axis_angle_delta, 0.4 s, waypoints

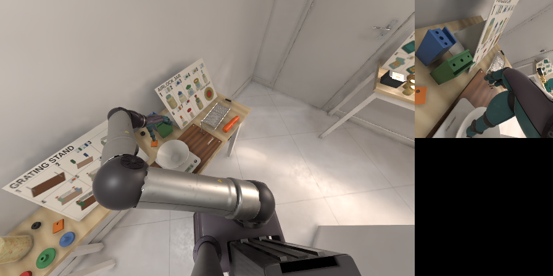R 465 352 167, -13 -20 -97, 84 -54 0, 96, tips 15 -12 123, 21 106 124, 4 106 125, -13 107 122, -28 104 102. Base. Camera 10 150 777, 53 -6 -84, -10 -99 0

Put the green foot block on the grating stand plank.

position: 9.7 1.9 -2.6; rotation: 0.65 -0.57 -0.50 29.9; thumb: 0.0 0.0 0.0
